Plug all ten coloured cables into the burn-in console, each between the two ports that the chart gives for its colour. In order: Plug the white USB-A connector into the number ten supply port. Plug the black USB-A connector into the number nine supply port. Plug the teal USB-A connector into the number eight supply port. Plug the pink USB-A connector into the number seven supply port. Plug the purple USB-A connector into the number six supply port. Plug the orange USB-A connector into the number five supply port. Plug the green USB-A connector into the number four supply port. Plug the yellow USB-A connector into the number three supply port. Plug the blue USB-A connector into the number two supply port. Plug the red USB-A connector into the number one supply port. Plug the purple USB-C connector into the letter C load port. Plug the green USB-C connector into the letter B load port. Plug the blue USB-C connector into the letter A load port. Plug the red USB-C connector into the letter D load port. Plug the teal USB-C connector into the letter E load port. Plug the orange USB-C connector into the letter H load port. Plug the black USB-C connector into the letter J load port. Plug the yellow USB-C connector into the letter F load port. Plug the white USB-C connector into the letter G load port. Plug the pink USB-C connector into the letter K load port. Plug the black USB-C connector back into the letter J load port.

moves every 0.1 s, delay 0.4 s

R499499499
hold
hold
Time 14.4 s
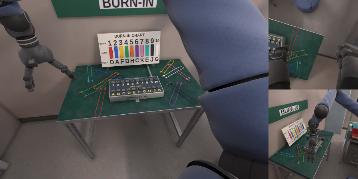C544 R406591359499600500406500465152t500408677i515590678m485590678e513479365 E479544

R500499498
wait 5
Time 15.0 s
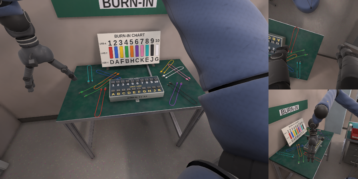C544 R406591359499600500406499465152t500408677i515590678m485590678e513479365 E479544

R500496498t500501500i500499500m500499500
R501481493t500509500i500491500m500491500e502477485
R503464488t500512500i500488500m500488500e506465477
R504454484t500511499i500489499m500489499e509468480
R505456484t500508499i500490499m500490499e509477485
R505456486t500507500i500489500m500489500e508476483
R504456486t500506500i500488500m500488500e508467472
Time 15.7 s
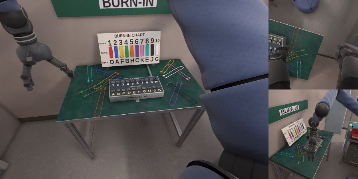C544 R407583356499600500406499466143t500416677i515582679m485582679e515470359 E479544

R504456486t500506500i500488500m500488500e507466469
R504458485t500507500i500488500m500488500e506475476
R502474490t500508500i500488500m500488500
R500491497t500508500i500488500m500488500
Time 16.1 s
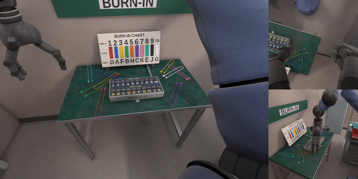C544 R409564350499600500406499465119t500426677i515568678m485568678e519457350 E479544

Rt500509500i500488498m500488498
Rt500509500i500488493m500488493
Rt500510500i500488488m500488488
Rt500510500i500487485m500487485
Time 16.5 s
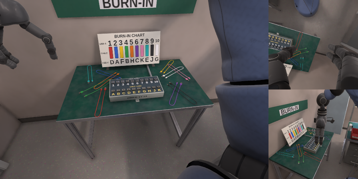C544 R410553347499600500406499465096t500435677i515554678m485554678e521450345 E479544

R500498496t500510498i500489489m500489489
R500498496t500512491i500490494m500490494
Rt500512486i500491498m500491498
R499499498t500512484i500494499m500494499
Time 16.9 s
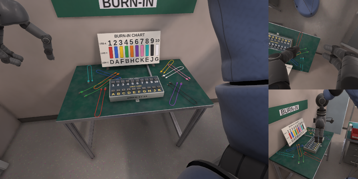C544 R410553347499600500406499465068t500447677i515537666m485537666e521450344 E479544

Rt500510490i500494500m500494500
Rt500508495i500495500m500495500
Rt500506499
Rt500505500
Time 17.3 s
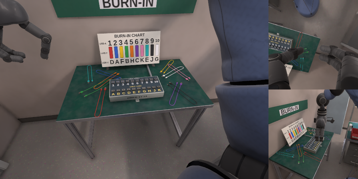C544 R411553346499600500406499465041t500463663i515526660m485526660e521450344 E479544

Rt500506501
Rt500503499i500499499m500499499e498499502
Rt500506498i500495498m500495498
Rt500501500i500499500m500499500e497498504
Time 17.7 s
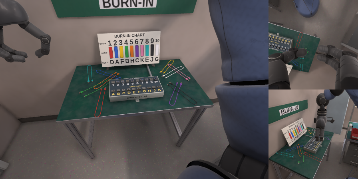C544 R410553346499600500406499465027t500471658i515521660m485521660e521450344 E479544

Rt500504499i500497499m500497499e497498506
Rt500501501i500502501m500502501e497496506
Re497496506
R499500498e497496507
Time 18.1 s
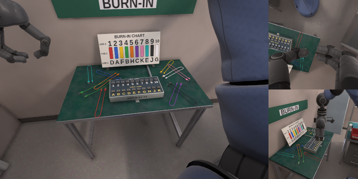C544 R410554346499600500406499465019t500477657i515518659m485518659e521451344 E479544

Re497495507
Re497494507
Re497494508
Re497494509
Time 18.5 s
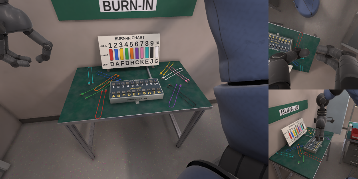C544 R410559346500600500406500465020t500478658i515520660m485520660e520453347 E479544

Re496493509
Re496492509
Re496492510
Re496492510
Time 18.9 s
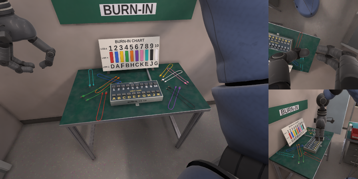C544 R410566346500600500406500465020t500478658i515520660m485520660e519456349 E479544

Re496492510
Re495492510
Re495491509
R500499498e495491509
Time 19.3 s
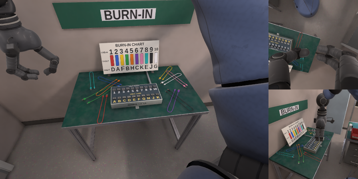C544 R410574346499600500406499465020t500478658i515520660m485520660e518460353 E479544

Re495492509
Re495493509
Re495493508
Re495493508
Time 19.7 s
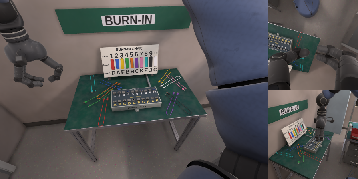C544 R410583346500600500406500465020t500478658i515520660m485520660e516465356 E479544

Re494493508
Re494492508
Re494492508
Re494493508
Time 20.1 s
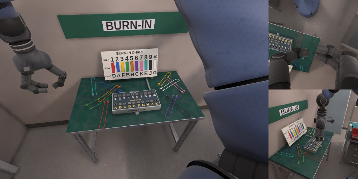C544 R411592346500600500406500465020t500478658i515520660m485520660e514470359 E479544

Re495493507
Re495493507
Re495493507
Re494493507
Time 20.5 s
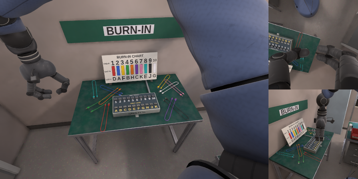C544 R410601346500600500406500465020t500478658i515520660m485520660e512475362 E479544

Re494493507
Re494493507
R500498498e494493506
R500498498e494493506
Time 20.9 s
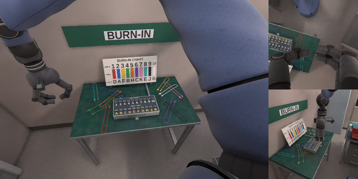C544 R410610346500600500406500465020t500478658i515520660m485520660e509480364 E479544

Re494494506
Re494494505
R499499498e495496505
Re496497504
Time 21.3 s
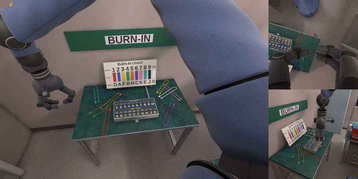C544 R411619346500600500406500465020t500478658i515520660m485520660e507485366 E479544

Re497497504
Re497497503
Re497498503
R500498498e498499503
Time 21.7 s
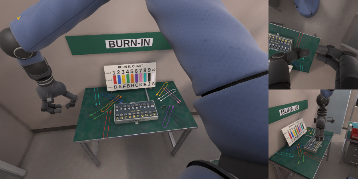C544 R411627346500600500406500465020t500478658i515520660m485520660e505490368 E479544

Re499499503
hold
Re498500502
hold
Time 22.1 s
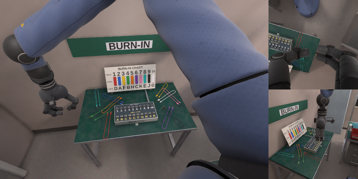C544 R411631346500600500406500465020t500478658i515520660m485520660e504493369 E479544

hold
hold
hold
hold
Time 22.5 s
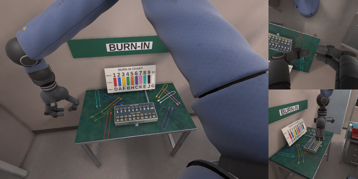C544 R411633346500600500406500465020t500478658i515520660m485520660e503494369 E479544

hold
B504503506
B512508518
B522515532
B530521543
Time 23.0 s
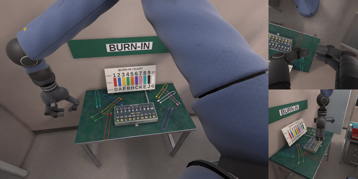C544 R411633346499600500406500465020t500478658i515520660m485520660e503494369 E479544

B534525549
B534524549
B529521543
B521515531
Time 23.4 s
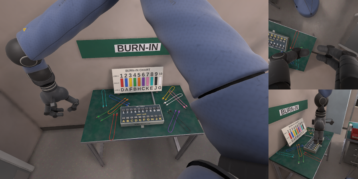C544 R409633347499600500406499465020t500478658i515520660m485520660e500495371 E479544

B511508516
hold
hold
hold
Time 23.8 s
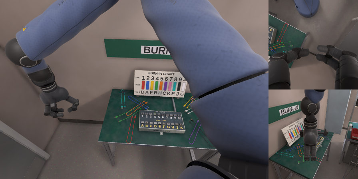C544 R412634344500600500406500466020t500478658i515520660m485520660e506493367 E479544

hold
hold
hold
hold
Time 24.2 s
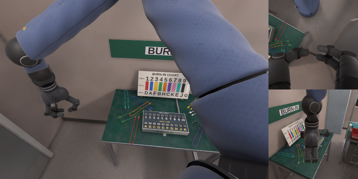C544 R411633346499600500406499465020t500478658i515520660m485520660e502494370 E479544

hold
hold
hold
E487505
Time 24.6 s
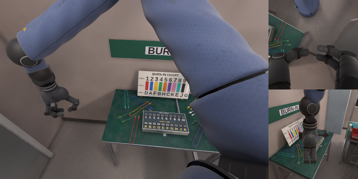C544 R411633346500600500406500465020t500478658i515520660m485520660e504494369 E479544

E465514
E445523
E443524
E460517
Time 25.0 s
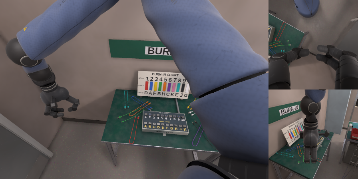C544 R410633345499600500406499465020t500478658i515520660m485520660e502494370 E479544

hold
hold
hold
hold
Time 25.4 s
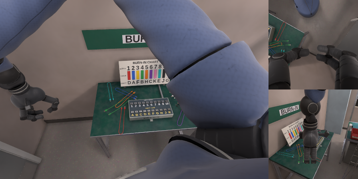C549 R387631324500600500416500445020t500478658i515520660m485520660e472492368 E467549

hold
hold
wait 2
R499499498
R498500497499500501500
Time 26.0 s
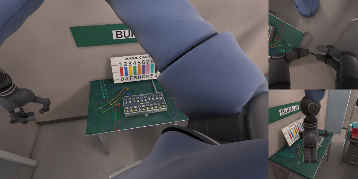C550 R385631321499600500418500443020t500478658i515520660m485520660e468492367 E465550

R498500496
R498500495499500501500
R497500494498500501500
R496500493498500502500
R496500493498499502500e504511509
R495500493497499503500
R494500493496500503500
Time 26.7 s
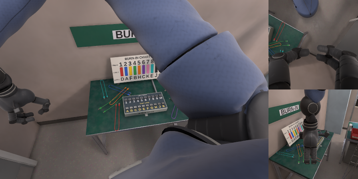C550 R384631320498600498418497443020t500478658i515520660m485520660e469493368 E465550

R494500492496500503500
R494500491496500503500e505515511
R493499490496500504500e506517512
R492499490496500505500e506519512
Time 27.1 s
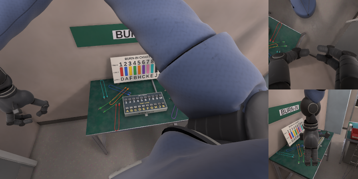C550 R381632318494600494418492443020t500478658i515520660m485520660e471497372 E465550

R492499490495500505500e508519513
R492499490495500505500e508519513
R491498490495500505500e508520513
R491498490494501505500e509521513
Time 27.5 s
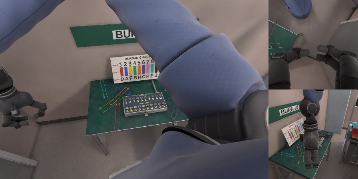C550 R379632314489599488419485444020t500478658i515520660m485520660e473503376 E465550

R490498490494501505500e510521513
R490498490494501506500e510524513
R490497489494501506500e511526514
R490497489494502506500e511527514
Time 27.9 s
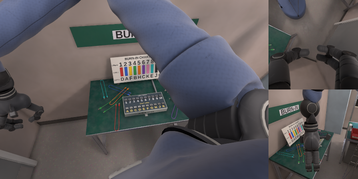C550 R375632311483597481420475445020t500478658i515520660m485520660e476510381 E465550

R490498490494502506500e511527513
R490497490493502506500e511529512
R490497489493502506500e511529511
R490497489493502506500e509530509
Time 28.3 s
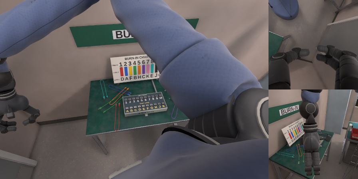C550 R370631307475593473422464449020t500478658i515520660m485520660e480520386 E465550

R490498489493502505500e509532509
R490498489493503505500e510532509
R490499488493503505500e510534509
R491499487493503505500e509534507
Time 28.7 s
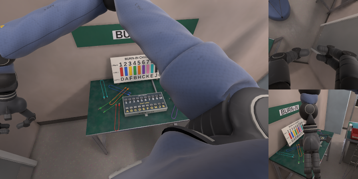C550 R366630303466588465424453456020t500478658i515520660m485520660e483531390 E465550

R491499487493503505500e507534506
R491500487493503504500e507536503
R491498487492504504500e508537503
R491500487492504504500e510538503
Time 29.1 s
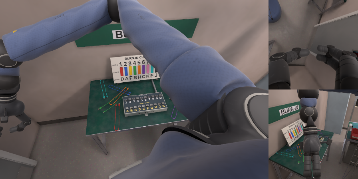C550 R361630298459581458426444464020t500478658i515520660m485520660e486544392 E465550

R492500488492504505500e510538502
R491498490492505504500e510536501
R491499490492505504500e511538500
R491499491492505504500e510539498
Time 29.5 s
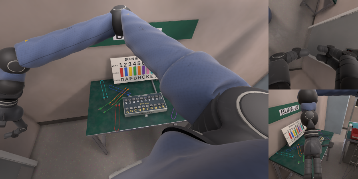C550 R357630293452574452428436474020t500478658i515520660m485520660e489559393 E465550

R492499493492505504500e513540498
R492499495491506504500e513538497
R493499497491506504500e513539495
R493500498491506503500e514540494
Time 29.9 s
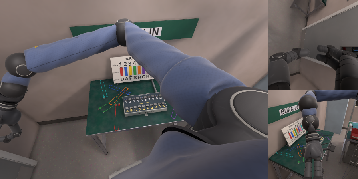C550 R353629290445565448430430487020t500478658i515520660m485520660e492573393 E465550

R493500499492507503500e514540493
R493500501492508503500e515539492
R494501503491508503500e517539491
R494501505491508503500e518538490
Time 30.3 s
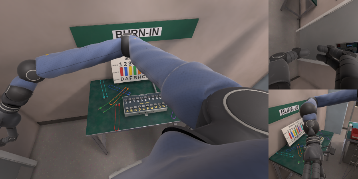C550 R350629288437555445433426502020t500478658i515520660m485520660e497589391 E465550

R496503506492508503500e518539489
R496503507492508502500e518538488
R497503508491509502500e519538486
R497503509491510502500e520537485
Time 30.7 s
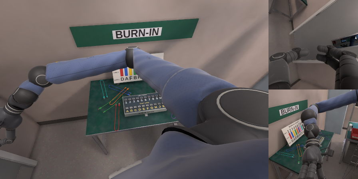C550 R347629290429546446437425518020t500478658i515520660m485520660e503605387 E465550

R498504509491510502500e521537484
R500503510491510502500e521535483
R501503511490511502500e522534482
R502503512490511502500e522534481
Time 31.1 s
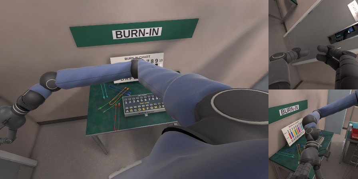C550 R345630294422537450442426536020t500478658i515520660m485520660e510620382 E465550

R503503512490511502500e522533480
R504503514490512501500e522532479
R505504514490512501500e523531478
R507504515490513501500e524530477
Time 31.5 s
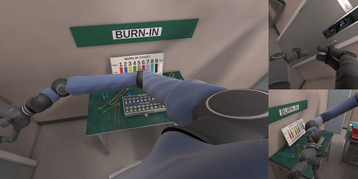C550 R345632300414529458450432554020t500478658i515520660m485520660e518634375 E465550

R509505517490513501500e525529476
R510507518489513501500e525528475
R512508518489513500500e525526475
R513508519490513500500e525525474
